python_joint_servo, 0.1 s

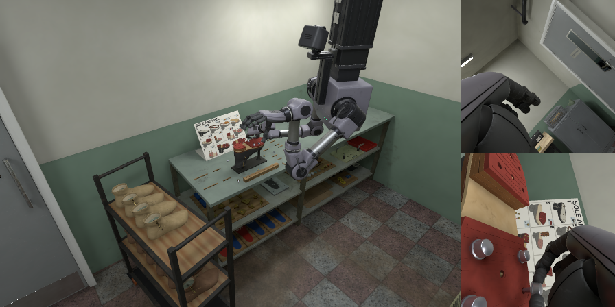R joints -14 13 108 -32 -60 19, 398 -446 199, -2 -54 -84, 97 -23 13, 3, tips 16 32 108, 22 56 109, 5 44 65, -12 42 57, -28 39 52. L joints 44 12 138 1 -105 0, 513 339 673, 63 20 -75, -77 -1 -64, 96, tips 15 12 123, 26 -105 124, 5 -106 125, -16 -106 122, -40 -102 103. Torso joints 658. Base. Camera 679 1362 1232, -5 -84 -54, -100 9 -3
right.servo_j([-0.249, 0.219, 1.879, -0.562, -1.053, 0.336])
right.gripper.move(0.003)
right.move_thumb(0.016, 0.032, 0.108)
right.move_index(0.022, 0.056, 0.109)
right.move_middle(0.005, 0.044, 0.065)
right.move_ring(-0.012, 0.042, 0.057)
right.move_little(-0.028, 0.039, 0.052)
left.servo_j([0.766, 0.216, 2.409, 0.010, -1.834, 0.005])
left.gripper.move(0.096)
left.move_thumb(0.015, 0.012, 0.123)
left.move_index(0.026, -0.105, 0.124)
left.move_middle(0.005, -0.106, 0.125)
left.move_ring(-0.016, -0.106, 0.122)
left.move_little(-0.040, -0.102, 0.103)
torso.move(0.658)
base.move(0.000, 0.000, 0.000)

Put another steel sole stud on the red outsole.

right.servo_j([-0.250, 0.219, 1.875, -0.563, -1.050, 0.339])
right.gripper.move(0.000)
right.move_thumb(0.017, 0.036, 0.106)
right.move_index(0.022, 0.053, 0.107)
right.move_ring(-0.011, 0.041, 0.058)
right.move_little(-0.027, 0.039, 0.052)
